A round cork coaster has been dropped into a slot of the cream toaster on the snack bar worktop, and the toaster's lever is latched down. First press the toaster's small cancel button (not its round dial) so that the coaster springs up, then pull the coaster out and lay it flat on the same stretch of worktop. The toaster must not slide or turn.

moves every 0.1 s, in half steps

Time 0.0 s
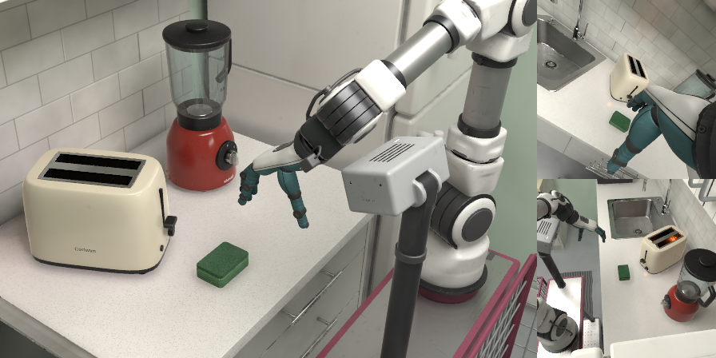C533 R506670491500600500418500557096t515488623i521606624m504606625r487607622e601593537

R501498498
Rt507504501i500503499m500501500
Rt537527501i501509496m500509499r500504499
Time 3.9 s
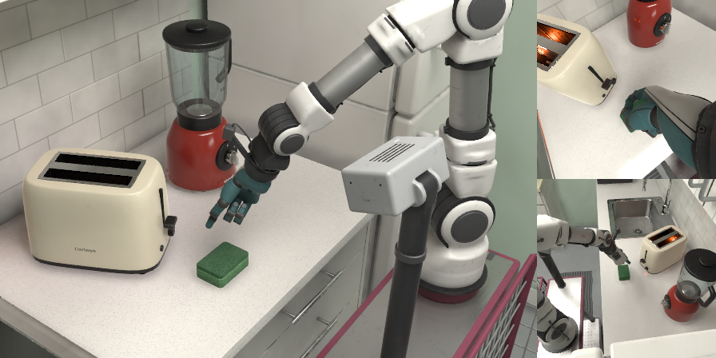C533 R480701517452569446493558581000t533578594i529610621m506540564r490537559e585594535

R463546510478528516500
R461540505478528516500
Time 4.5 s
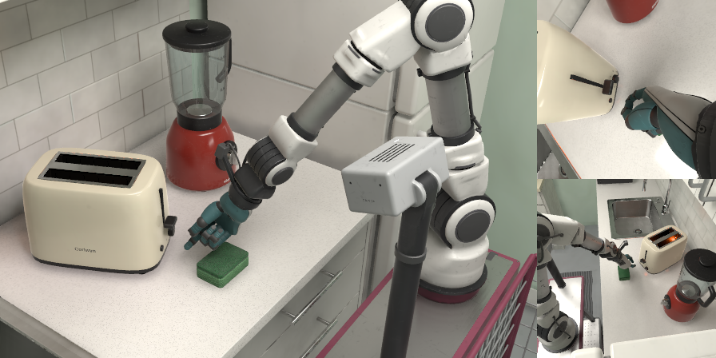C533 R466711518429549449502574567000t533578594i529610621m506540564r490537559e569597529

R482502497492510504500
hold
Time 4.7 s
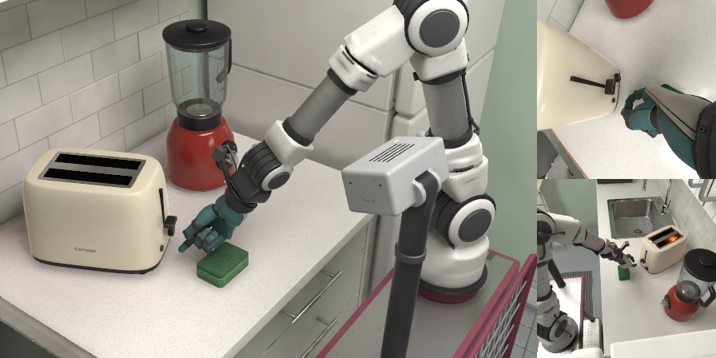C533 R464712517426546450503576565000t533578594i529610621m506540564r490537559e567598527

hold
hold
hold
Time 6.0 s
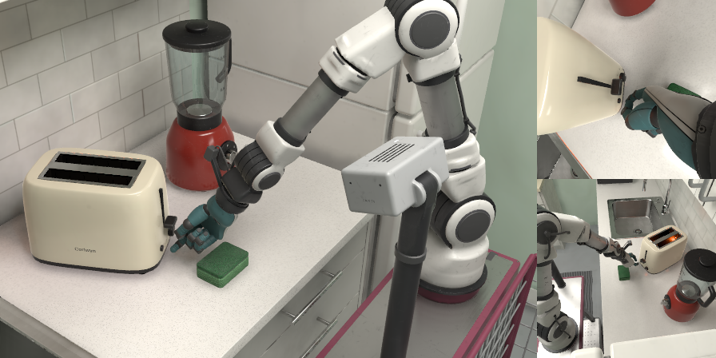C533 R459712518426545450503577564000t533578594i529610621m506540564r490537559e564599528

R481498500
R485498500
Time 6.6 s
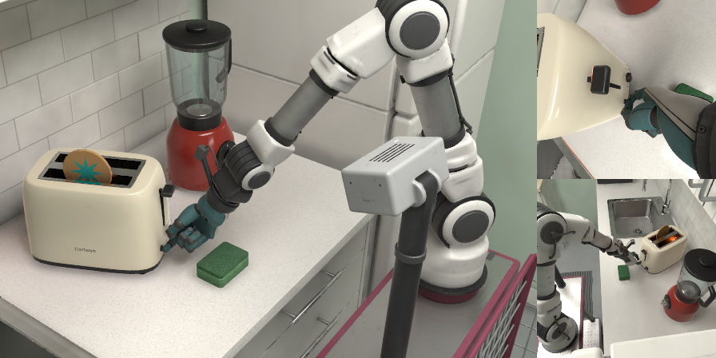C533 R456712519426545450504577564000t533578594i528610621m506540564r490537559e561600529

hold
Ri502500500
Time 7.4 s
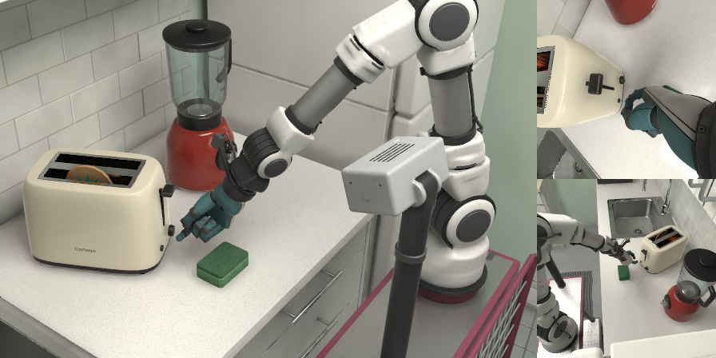C533 R464704517426545450503577564000t533578594i529610621m506540564r490537559e572597530

R519462491
R509480497
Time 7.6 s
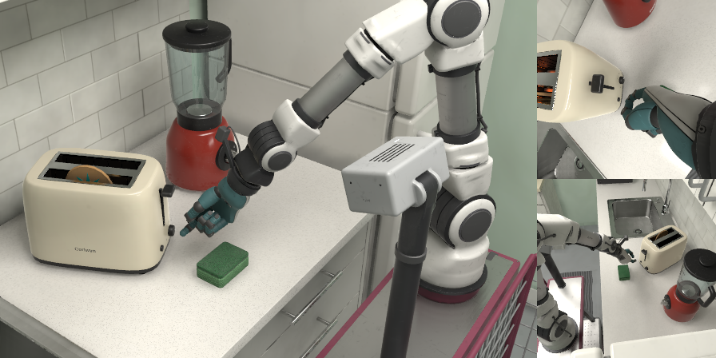C533 R466701517426545450503577564000t533578594i529610621m506540564r490537559e576596531

R504490499
hold
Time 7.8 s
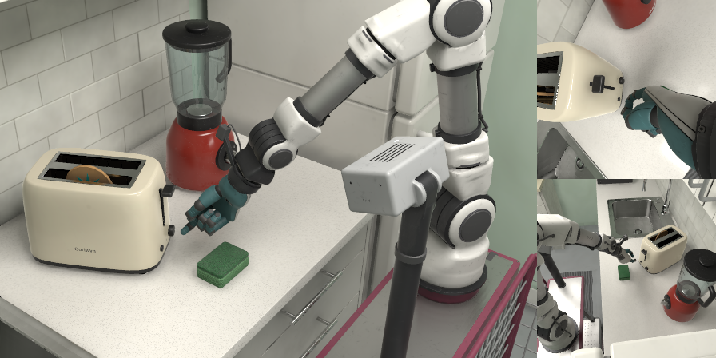C533 R466700517426545450503577564000t533578594i529610621m506540564r490537559e577595531

hold
hold
Rt500494508i499500501m500499504
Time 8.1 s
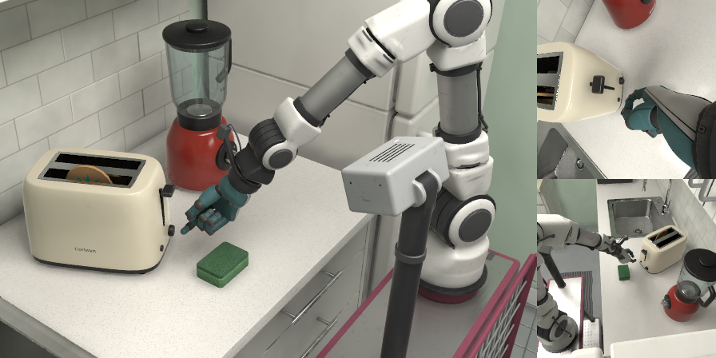C533 R466700517426545450503577564000t533578594i529610621m506540564r490537559e577595531

Rt497473524i497498502m500499522r500501501
Rt490436532i496497503m500526553r500502503
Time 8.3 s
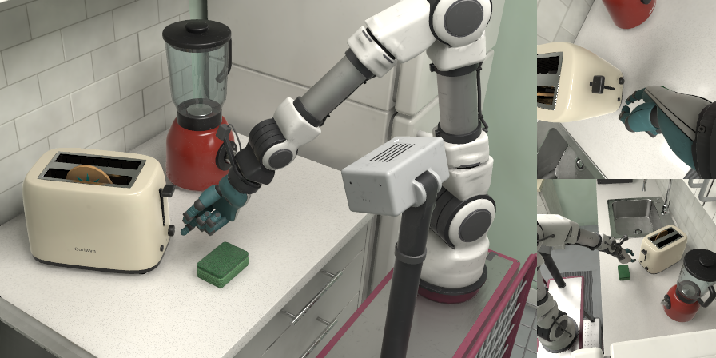C533 R466700517426545450503577564000t532562611i527609622m506538579r490538560e577595531

Rt487426521i496495502m500559554r500502506
Rt487443506i497497501m501558534r500502506
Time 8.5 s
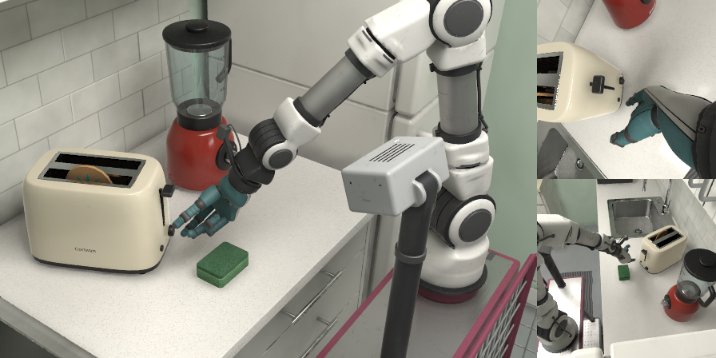C533 R466700517426545450503577564065t523511627i525606624m505577623r490539564e577595531

Rt490466496m501537508
Rt494484496m501519500
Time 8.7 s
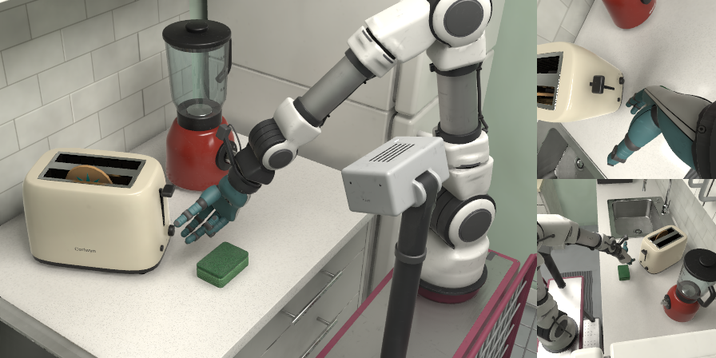C533 R466700517426545450503577564094t516493625i524605624m506598625r490540566e577595531

hold
Rt499501500i500498501m500501500
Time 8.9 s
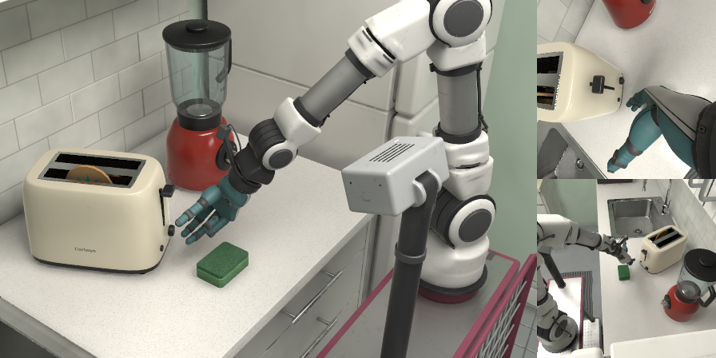C533 R466700517426545450503577564096t515489623i524605624m506606625r490540566e577595531

R515484505502496501500i500496502m500497500
R535464515506492502500t500504501m500499500
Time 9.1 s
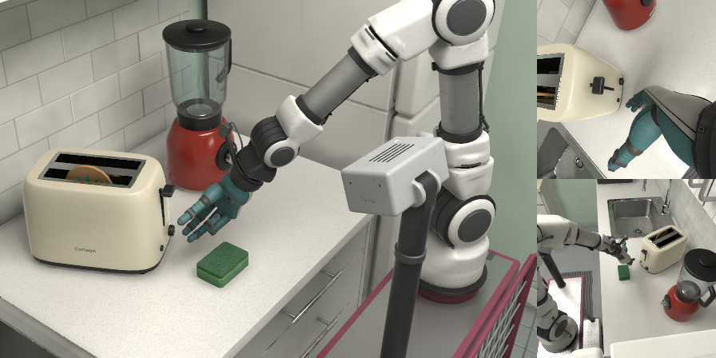C533 R468699518427545449502576565096t515491624i524603625m506603625r490540566e579595532

R550440526510490501500t500506501i500493501m500495500
R555422532516490501500t500506501i500495500
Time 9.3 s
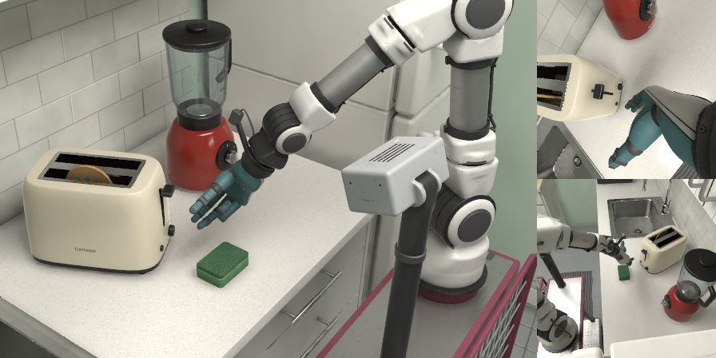C533 R473692521428547449499573568090t515495624i523598626m506600625r490540566e587594536

R532418531525494500500t500506500
R497424524532502497500t500505500i500497499m500494500
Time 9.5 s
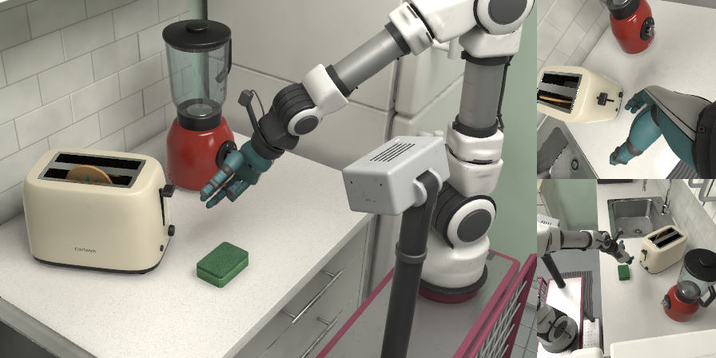C533 R476684525429552452498566575084t515499625i523597626m506598625r490540566e596593539

R457438516535508494500i500496500
R432452508536512492500t500505500i500494500m500494500
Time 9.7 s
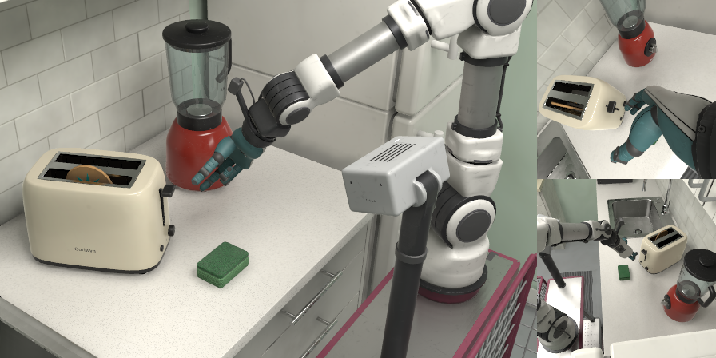C533 R471678527429559461502556583078t515500625i523594625m506594625r490540566e595593538

R415466505537512489500i500490500m500490500
R405474502536512486500t500505500i500494500m500494500
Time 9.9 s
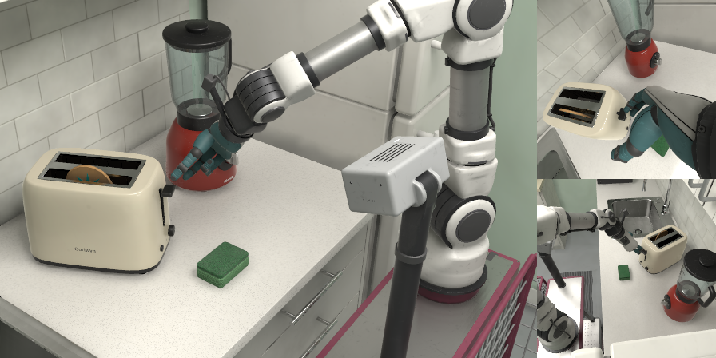C533 R462675528431567473509545589069t515504625i523588625m506588625r490540566e586594535

R401480503533510483500i501500500
R396484505531506480500t501510500i500497500m500497499r500500499
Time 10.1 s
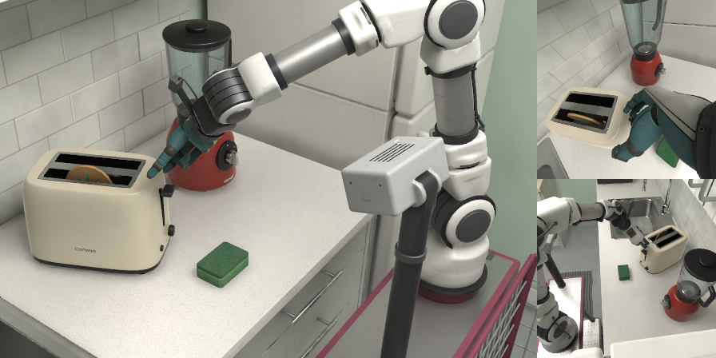C533 R451674529435575483514533593067t515506625i524588625m506587625r490540566e574596530

R395486509531504480500t500505500i500494500m500494500r499500500
R398488512532500479500t500511500i500488500m500488500
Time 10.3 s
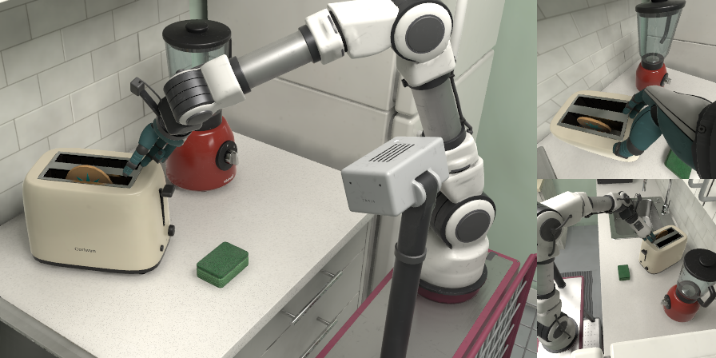C533 R440673531442581492517521596057t515511625i524583625m506582625r490540566e561600526

R408488513528498477500t500510500i500488500m500488500
R416490516526496479500t500510500i500489500m500494500
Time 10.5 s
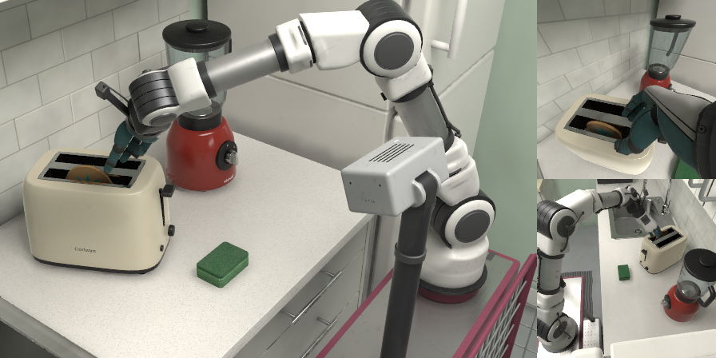C533 R431672533449586500518510598041t515518625i524575626m506574625r489540566e549606522

R431490512520494483500t500508500i500495500m500495500r501500500
R451492510514494488500t500503500i500496500m500495500
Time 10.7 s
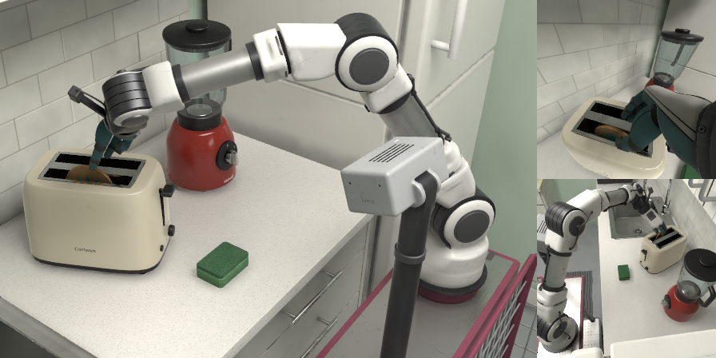C533 R424672534455589505516503599034t515523625i524571626m506572625r490540566e540612520

R475494507508496494500i500498500m500499500
R491496501504498499500t500508498i500494499m500497499r500500499
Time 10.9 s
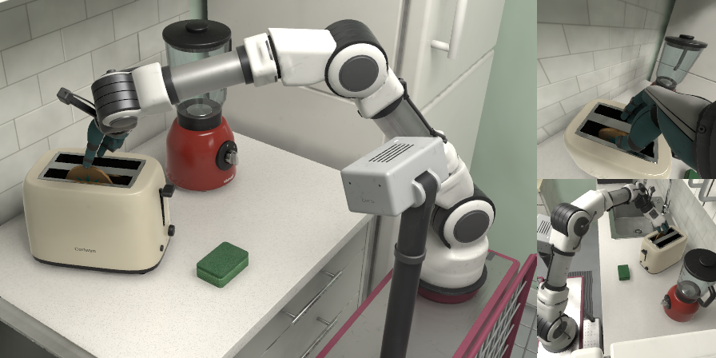C533 R422672535457590507515500599032t515523625i524569625m506571625r490540566e536614519

Rt500501500i500499500m500499500r499500500
Rt500506498i500497499m500496499r500500499
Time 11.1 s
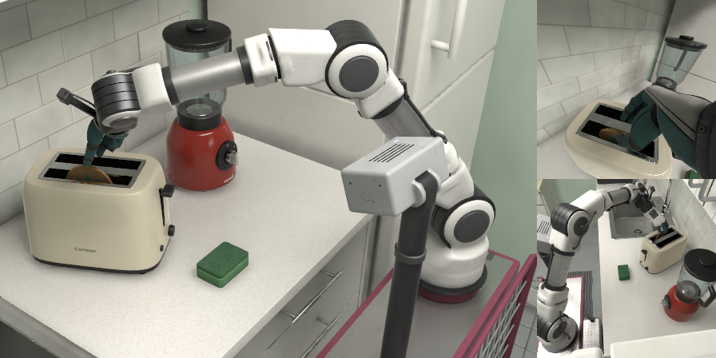C533 R422672535456590507515500599027t515526624i524567625m506569625r490540566e536614519

Rt500498501i500502501m500500501r500500501
Ri500502500
hold
R504496501
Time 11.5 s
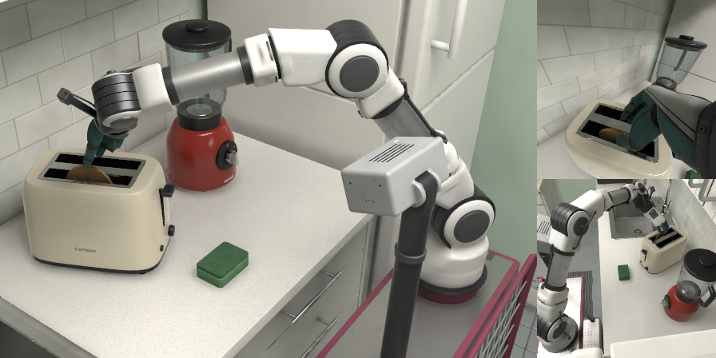C533 R422672535456590507515500599029t515525625i524569625m506569626r490540566e537614519

hold
hold
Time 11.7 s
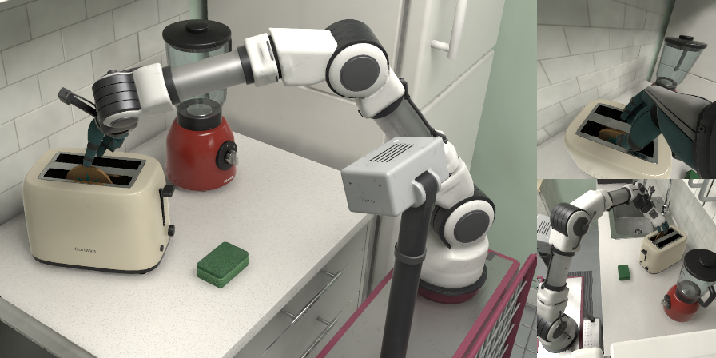C533 R422672535456590507515500599029t515525625i524569625m506569626r490540566e537614519

hold
R493510502t500502500m500499500
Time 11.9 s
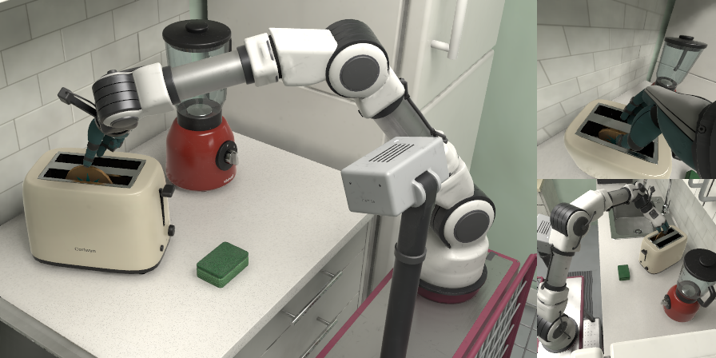C533 R422672535456590507515500599029t515525625i524569625m506569626r490540566e537614519

R484524503t500506499i500499500m500497499r500500499
R484530503t500504500i500496501m500496500
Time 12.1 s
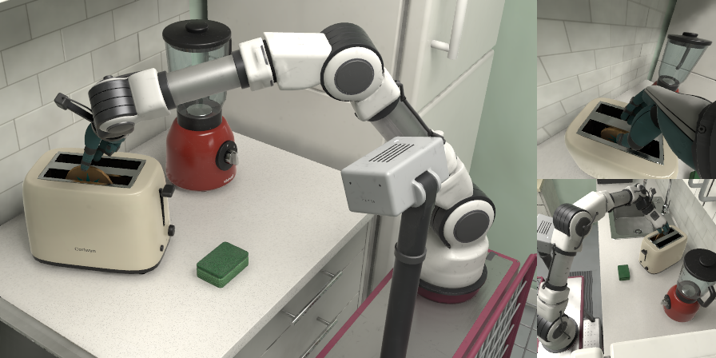C533 R420675536456590507515500599025t515528624i524569625m506567625r490540566e535616519

R491524501t500503500i500496500m500495500
R497522501i500495500
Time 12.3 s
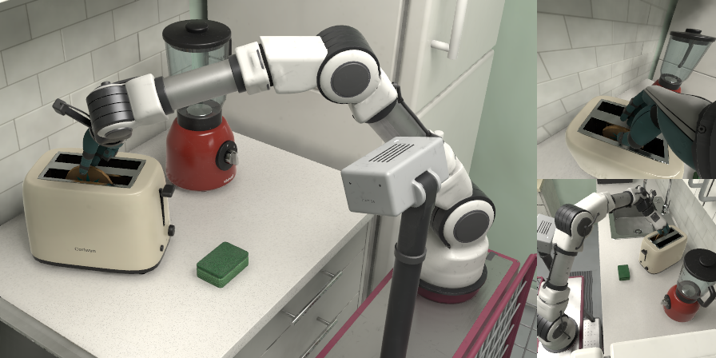C533 R419678536456590507515500599020t515530625i524565625m506564625r490540566e533617519

R500520500t500505499i500498499m500498499
R503508499t500501500m500499500
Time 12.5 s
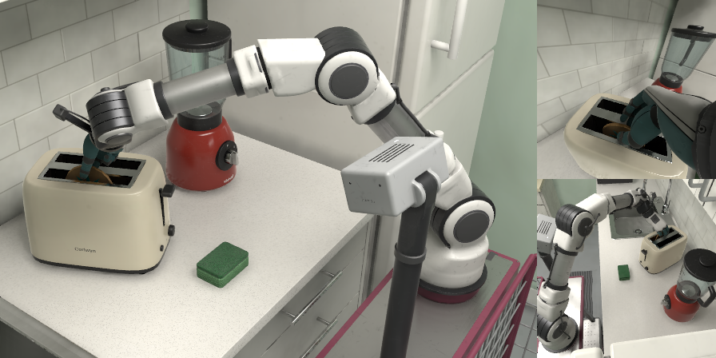C533 R419680536456590507515500599017t515532624i524564625m506563625r490540566e533617519

Ri500499500
hold
Rt500504500i500497500m500495500
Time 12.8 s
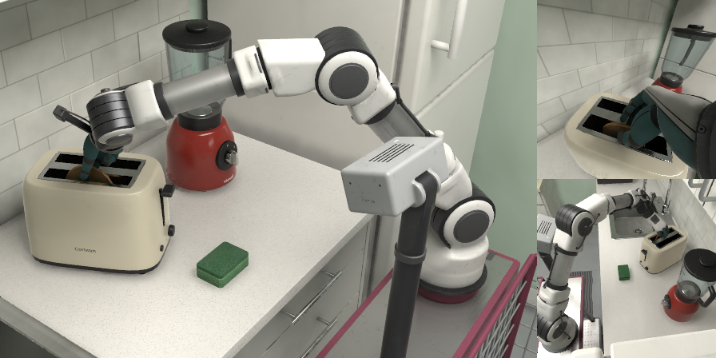C533 R419680536456590507515500599017t515531624i524563625m506563625r490540566e533617519

Rt500505500i500496500
Rt500505500i500496500m500495500
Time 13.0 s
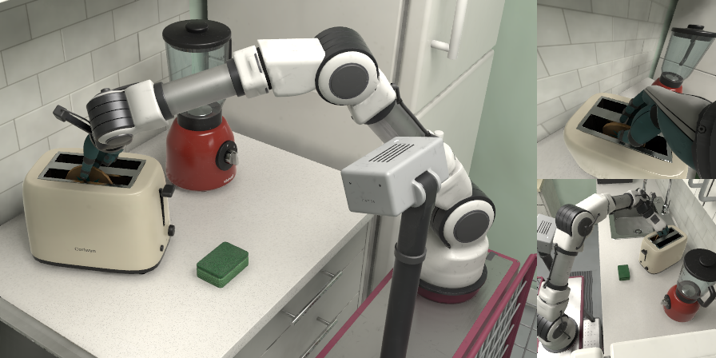C533 R419680536456590507515500599011t515534624i524561625m506559625r490540566e533617519

Rt500505500i500496500m500495500
Rt500505500i500495500m500495500
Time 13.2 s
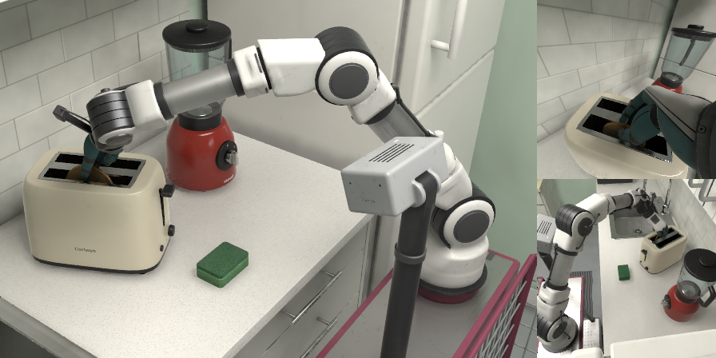C533 R419680536456590507515500599006t515537625i524559625m506557626r490540566e533617519

R503498499t500505500m500495500
Rt500501499i500499500m500499499
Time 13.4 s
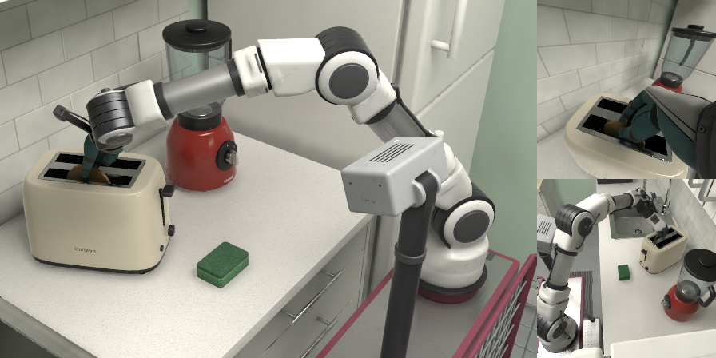C533 R419680536456590507515500599003t515537625i524557626m506555626r490540566e533617519

Rt500507497i499498499m500497498
Rt501513495i499496498m500495497r500500497
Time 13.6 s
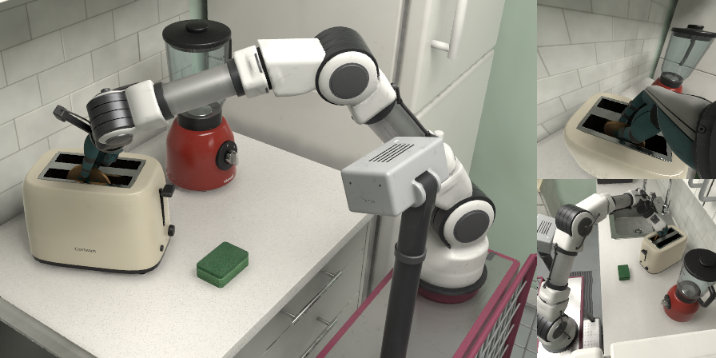C533 R419680536456590507515500599003t515538625i524557625m506555626r490540566e533617518

Rt501516494i499494497m499493496
Ri499494498r500500497
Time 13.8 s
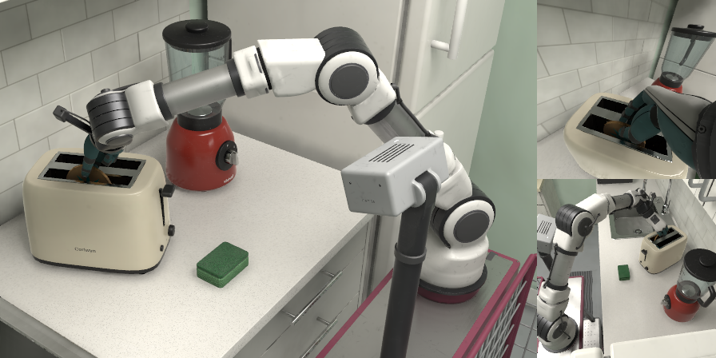C533 R419680536456590507515500599002t516539624i524557625m507555625r490540563e533617518

Rt501514495r500500497
hold
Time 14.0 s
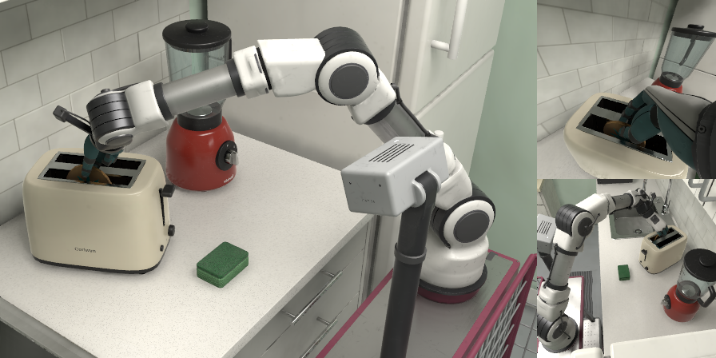C533 R419680536456590507515500599001t515539624i524557625m506555625r490540562e533617518

Rr500500497
hold
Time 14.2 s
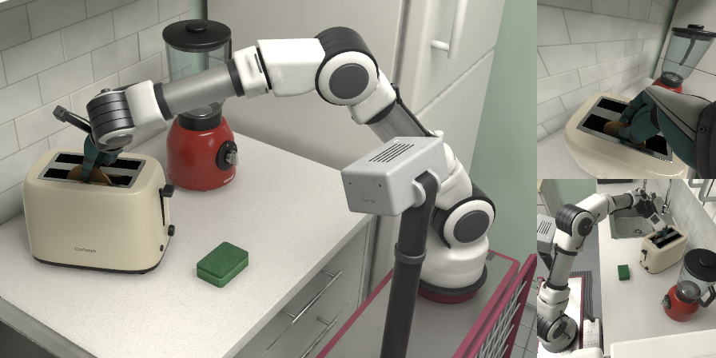C533 R419680536456590507515500599001t515539624i524557625m506555625r490540560e533617518

R503492499r500501497
R503466499
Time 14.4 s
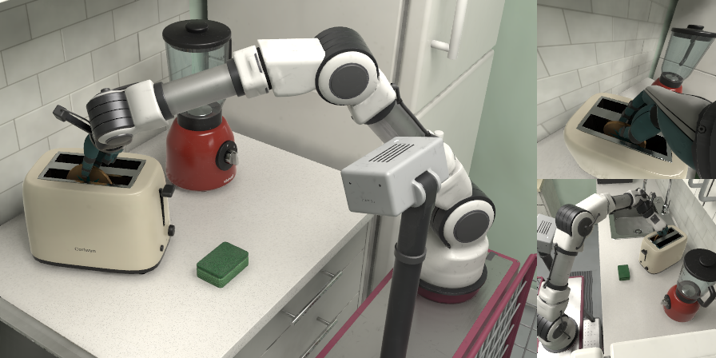C533 R419679536456590507515500599001t515539624i524557625m506555625r490541558e533617518

R503436499
R502416501m500493497r500501499
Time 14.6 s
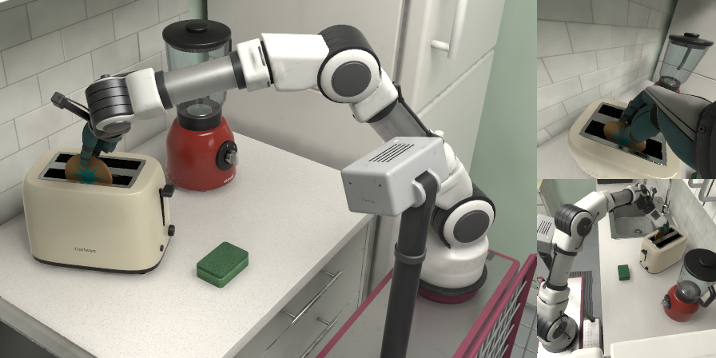C533 R419672536456590507515500599001t515539624i524557625m506555625r490541557e534616519

R502412501
R503424499
